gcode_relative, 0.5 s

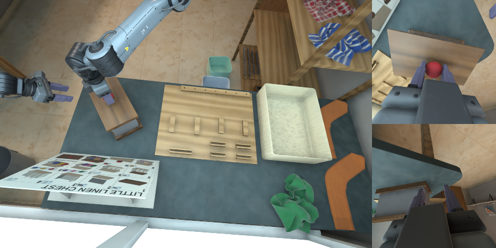R 62 -225 91, -9 61 -78, -99 -15 -1, 50. L 195 -50 172, 0 0 -100, -99 -15 0, 41. Base. Camera 637 55 796, -32 21 -92, 39 92 7

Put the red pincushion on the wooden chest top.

T2 G91 G1 X-0.2 Y1.4 Z-4.5 A0.0 B0.0 C0.0 S31.0
